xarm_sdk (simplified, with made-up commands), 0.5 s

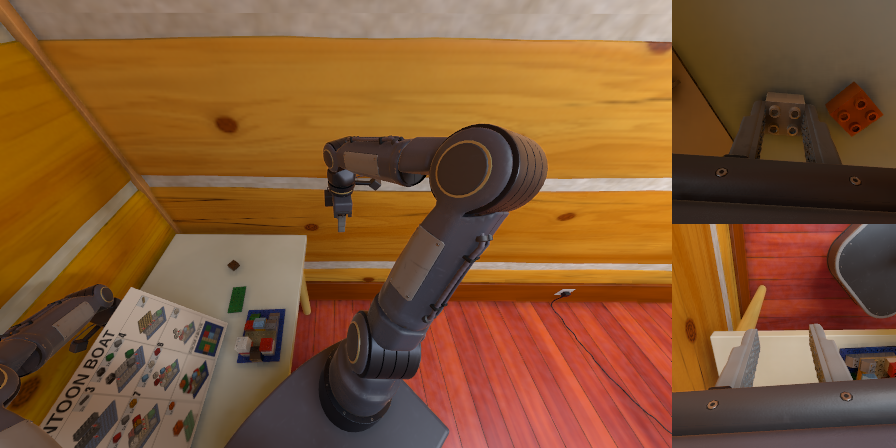R 362 -379 1034, 0 0 -100, -78 63 0, 43. L 623 236 760, 0 0 -100, 93 36 0, 30. Base. Camera 32 -54 1524, 50 -46 -73, -68 -74 0
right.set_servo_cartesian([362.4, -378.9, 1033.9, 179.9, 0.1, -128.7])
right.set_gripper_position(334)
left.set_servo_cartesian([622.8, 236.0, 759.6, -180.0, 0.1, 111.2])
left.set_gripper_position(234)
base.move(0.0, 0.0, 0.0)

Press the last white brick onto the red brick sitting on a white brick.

right.set_servo_cartesian([362.6, -378.8, 1033.9, 179.8, 0.1, -128.7])
left.set_servo_cartesian([623.1, 235.7, 800.0, -179.9, 0.1, 112.2])
left.set_gripper_position(2)
